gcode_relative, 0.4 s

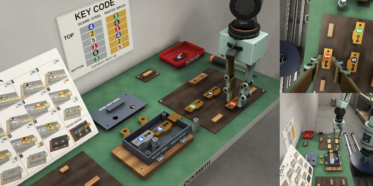R 604 -74 37, 0 0 -100, 86 -52 0, 31. Base. Camera 619 887 750, 26 -77 -59, -96 -26 -8

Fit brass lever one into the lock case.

G91 G1 X0.1 Y0.0 Z10.2 A0.0 B0.0 C0.0 S15.4
